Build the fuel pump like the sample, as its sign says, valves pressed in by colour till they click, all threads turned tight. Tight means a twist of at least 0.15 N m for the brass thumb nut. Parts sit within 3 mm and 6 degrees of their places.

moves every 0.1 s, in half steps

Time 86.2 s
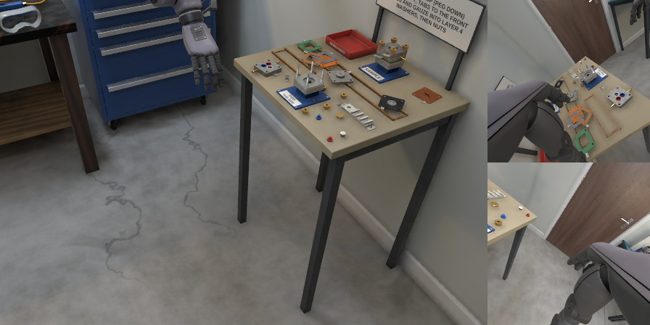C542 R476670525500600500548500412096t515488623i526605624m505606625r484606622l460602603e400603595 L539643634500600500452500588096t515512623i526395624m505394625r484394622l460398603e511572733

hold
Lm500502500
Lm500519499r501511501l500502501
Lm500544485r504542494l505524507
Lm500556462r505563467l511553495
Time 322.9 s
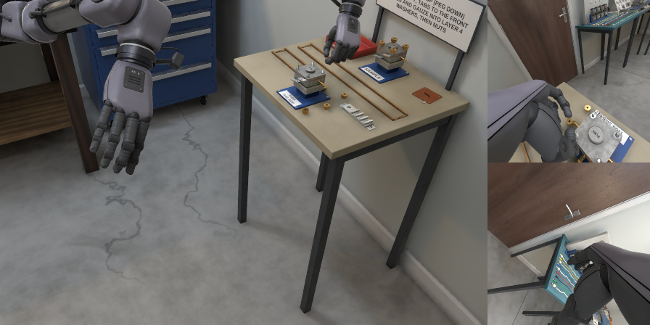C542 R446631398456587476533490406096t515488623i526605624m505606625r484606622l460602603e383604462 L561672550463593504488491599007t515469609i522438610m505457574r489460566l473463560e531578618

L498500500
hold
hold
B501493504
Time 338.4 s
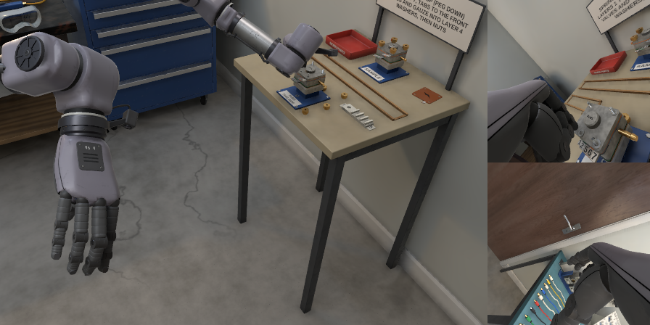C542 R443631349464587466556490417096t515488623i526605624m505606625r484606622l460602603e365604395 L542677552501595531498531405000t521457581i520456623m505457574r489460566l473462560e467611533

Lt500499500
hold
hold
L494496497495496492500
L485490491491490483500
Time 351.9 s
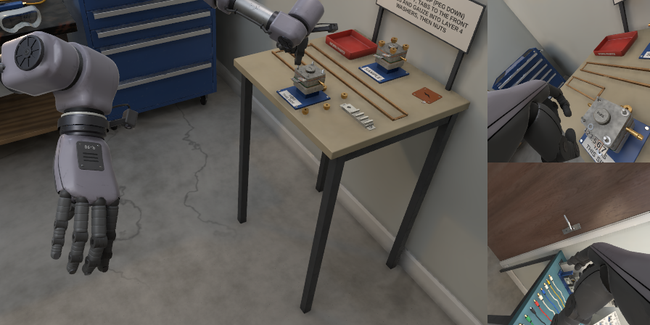C542 R443631349464587466556490417096t515488623i526605624m505606625r484606622l460602603e365603395 L538673551501600504514503401010t516471609i522436609m505457574r489460566l473462560e465607547

L516524503
L520538502
L520544502
L514538501
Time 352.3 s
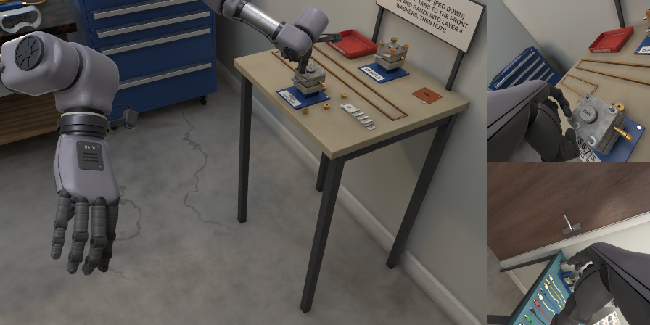C542 R443631349464587466556490417096t515488623i526605624m505606625r484606622l460602603e365603395 L543681552500600504514503401009t516471609i522437609m505457574r489460566l473462560e469608542

L506522500
L500512500
hold
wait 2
Lt500496499i500503500
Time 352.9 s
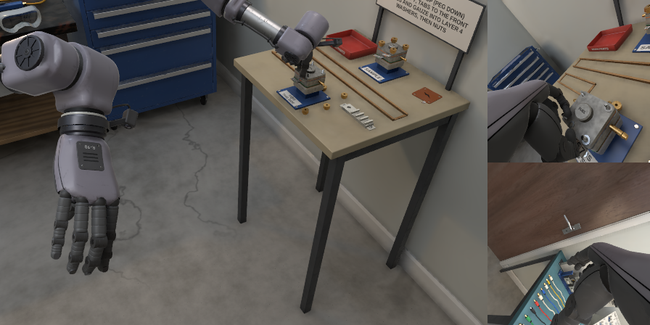C542 R443631349464587466556490417096t515488623i526605624m505606625r484606622l460602603e365603395 L543683552501600504513503401010t516471609i522436609m505457574r489460566l473462560e470609540

L498502500t500494499i500505500
Lt500495500
Lt500497500i500505500
Li500505500
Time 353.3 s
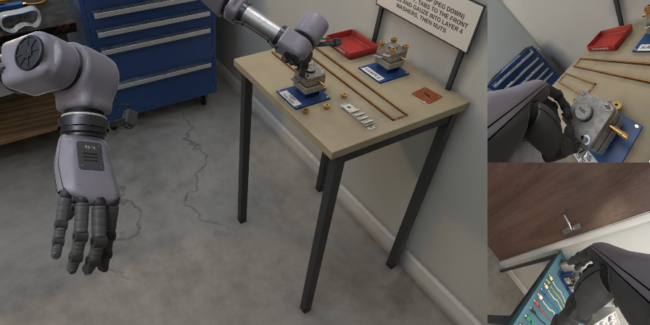C542 R443631349464587466556490417096t515488623i526605624m505606625r484606622l460602603e365603395 L543683552501600504513503401002t516466608i522441610m505457574r489460566l473462560e470609540

Lt500498500i500505500
Lt500497500i500505500
Lt500497500i500505500
Lt500499499i500502498r500500499
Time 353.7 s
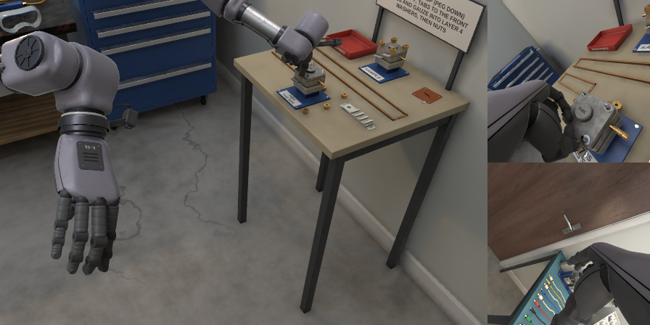C542 R443631349464587466556490417096t515488623i526605624m505606625r484606622l460602603e365603395 L543683552501600504513503401000t515465609i522445611m505457574r489460566l473462560e470609540

Lt501497497i500504496m500500498r500500497l500500498
Lt501495497i500505496m500500497
Lt501496498i500504498m500500497r500500497l500500497
Lt501497499i500503499m500500497r500500497
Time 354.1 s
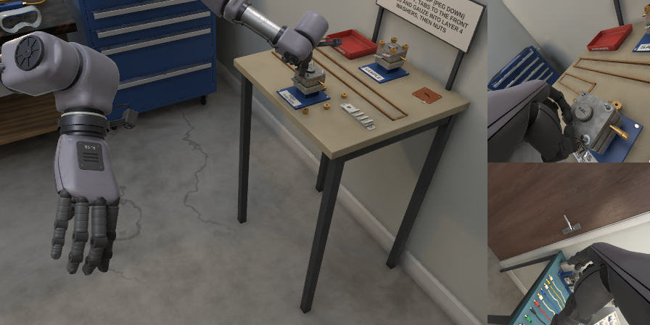C542 R443631349464587466556490417096t515488623i526605624m505606625r484606622l460602603e365603395 L543683552501600504513503401000t515465608i522445610m505457572r489460564l473462558e470609540

Lm500500497l500500498
Lm500500497r500499498l500499498
Lt500497499
hold
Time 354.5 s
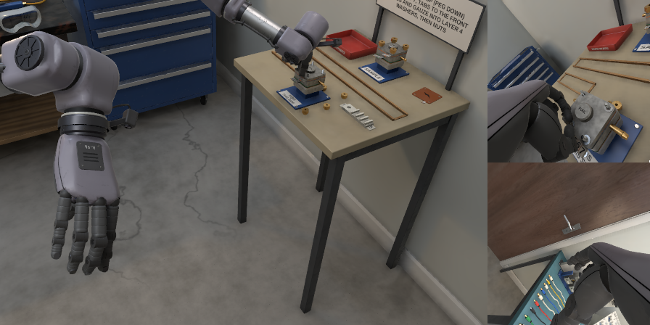C542 R443631349464587466556490417096t515488623i526605624m505606625r484606622l460602603e365603395 L543683552501600504513503401000t516465608i522445610m505456568r489459561l473462555e470609540

L500496500
L498488500
L498476500
L498464502
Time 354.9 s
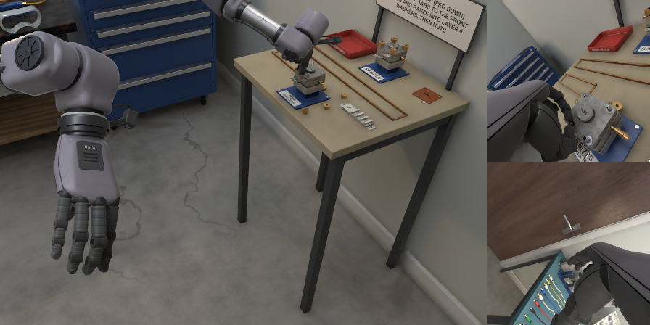C542 R443631349464587466556490417096t515488623i526605624m505606625r484606622l460602603e365603395 L543681552501600503514503401000t515465608i522445610m505457568r489459561l473461555e469608542

L499462508
L496470522
L492490527
L496508520
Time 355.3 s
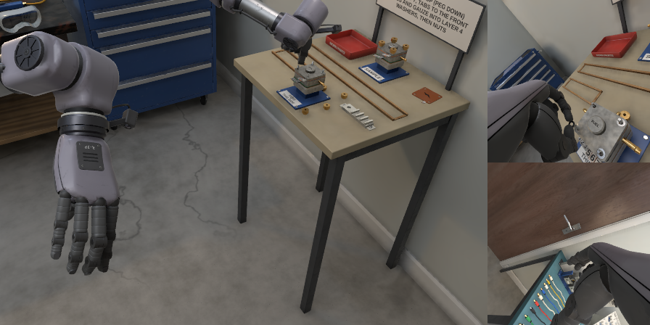C542 R443631349464587466556490417096t515488623i526605624m505606625r484606622l460602603e365603394 L542675555501600504514504401000t515465608i522445610m505457568r489459561l473461555e468606548

L497516506
L498510500
hold
hold
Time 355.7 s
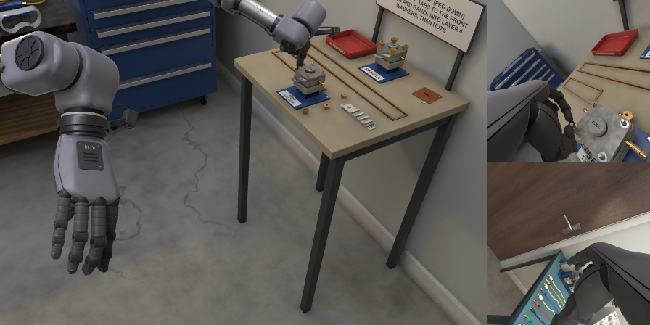C542 R443631349464587466556490417096t515488623i526605624m505606625r484606622l460602603e365603395 L541677556501600504514503401000t515465608i522445610m505457568r489459561l473461555e468606548

L500508500
L500516502
L500514500
hold
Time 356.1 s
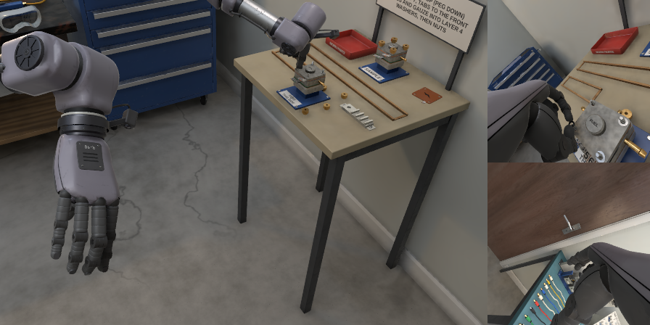C542 R443631349464587466556490417096t515488623i526605624m505606625r484606622l460602603e365603395 L541679556501600504514503401000t515465608i522445610m505457568r489459561l473461555e468607547

L500502500
L500502502
L500504502
hold
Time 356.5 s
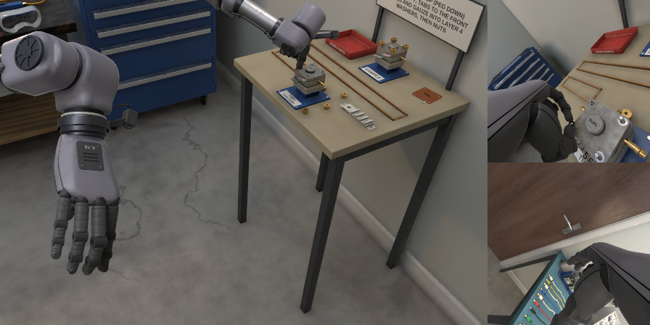C542 R443631349464587466556490417096t515488623i526605624m505606625r484606622l460602603e365603395 L541680556501600504514503401000t515465608i522445610m505457568r489459561l473461555e468607546

L498502500
hold
L498502498
L500502498
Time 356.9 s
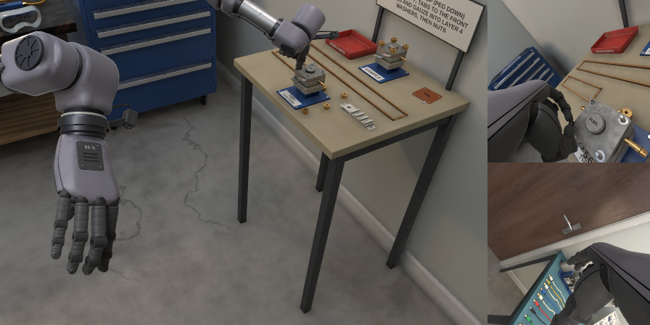C542 R443631349464587466556490417096t515488623i526605624m505606625r484606622l460602603e365603395 L541680556501600504514503401000t515465608i522445610m505457568r489459561l473461555e468607546

L502502498
L502502500
L502502500
hold
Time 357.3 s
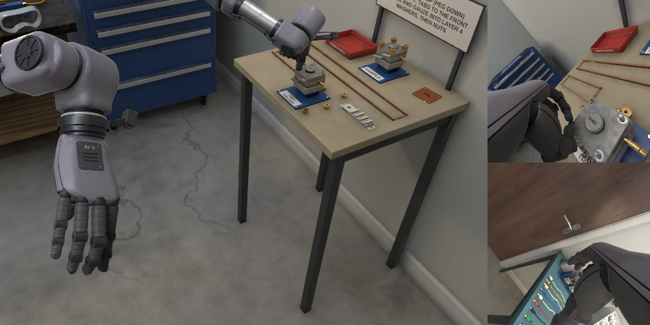C542 R443631349464587466556490417096t515488623i526605624m505606625r484606622l460602603e365603395 L541681556501600504514503401000t515465608i522445610m505457568r489459561l473461555e468607546

hold
hold
hold
L500506500
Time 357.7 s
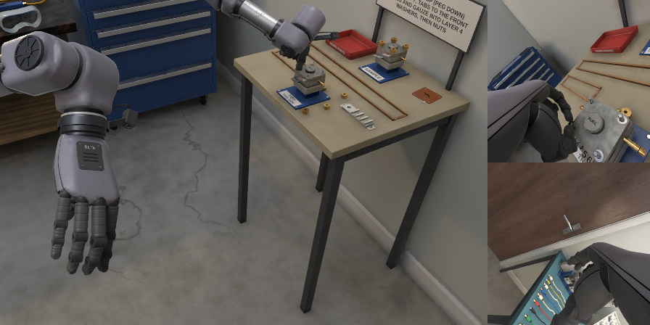C542 R443631349464587466556490417096t515488623i526605624m505606625r484606622l460602603e365603395 L541681556501600504514503401000t515465608i522445610m505457568r489459561l473461555e468607546

L500512500
hold
hold
hold
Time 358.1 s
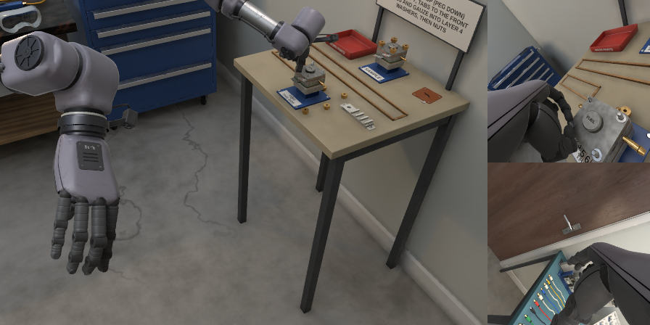C542 R443631349464587466556490417096t515488623i526605624m505606625r484606622l460602603e365603395 L541682556501600504514503401000t515465608i522445610m505457568r489459561l473461555e469607545

Lt501499499i500502499
Lt500499500i500501500
Lt500501500i500499500
hold
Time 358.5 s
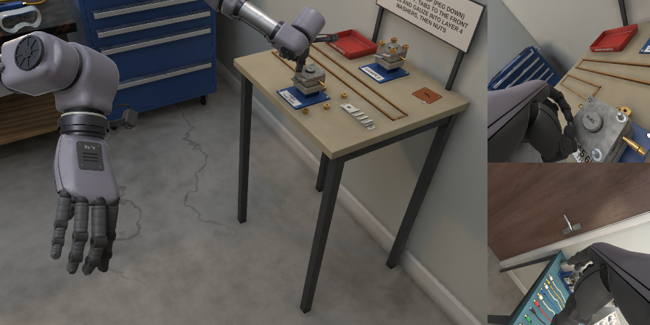C542 R443631349464587466556490417096t515488623i526605624m505606625r484606622l460602603e365603395 L541682556501600504514503401000t515465608i522445610m505457568r489459561l473461555e469607545

Lt500502500i500498500
Lt500504500i500495500m500500502r500500502l500501502
Lt501506500i501492500m500500504r500501504l500501503
Lm500500505r500501504l500501504
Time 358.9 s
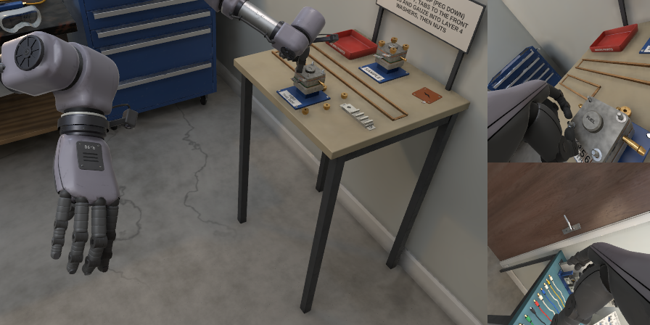C542 R443631349464587466556490417096t515488623i526605624m505606625r484606622l460602603e365603395 L541682556501600504514503401007t515470608i522438610m505457571r489460563l473462557e469607545

Lt500502500m500500504r500501503
Lr500500502
Ll500500501
Lm500500501
L500494502
L500484500
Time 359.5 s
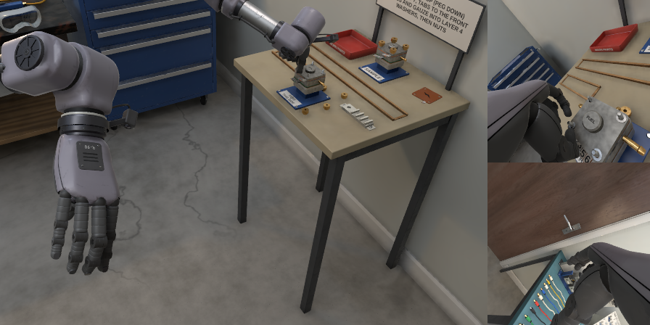C542 R443631349464587466556490417096t515488623i526605624m505606625r484606622l460602603e365603395 L541682556501600504514503401010t515471608i522436610m505457574r489460566l473462559e469607545

L496470496500496498500
L491458489500490496500
L478462472499472490500
L461480445499450484500
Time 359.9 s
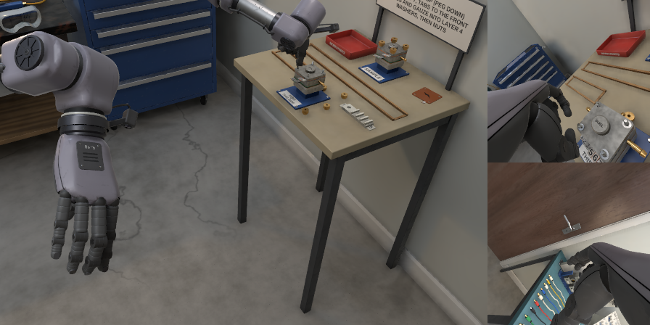C542 R443631349464587466556490417096t515488623i526605624m505606625r484606622l460602603e365603395 L539675554504600504523503403010t515471608i522436610m505457574r489460566l473462559e466606548

L452508432499440482500
L459532439501446484500
L472552458503460488500
L484572475501478494500
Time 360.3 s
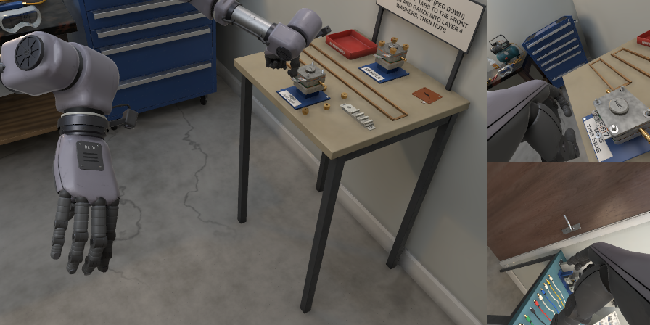C542 R443631349464587466556490417096t515488623i526605624m505606625r484606622l460602603e365603395 L532678542514599507555498417010t515471608i522436610m505457574r489460566l473462559e464611537

L493574489500490496500
L498554496500496498500
L500532500
hold
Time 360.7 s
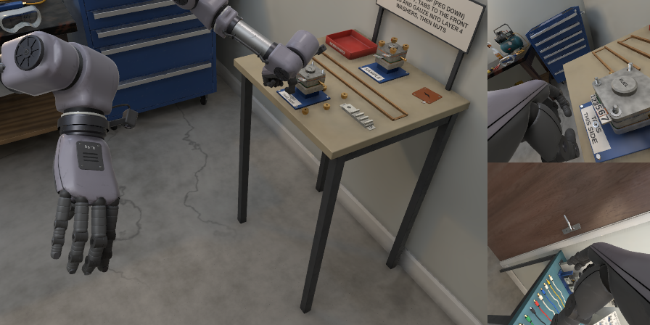C542 R443631349464587466556490417096t515488623i526605624m505606625r484606622l460602603e365603395 L531691540516598509561498421010t515471608i522436610m505457574r489460566l473462559e466612530

L498504500
hold
hold
L506504505
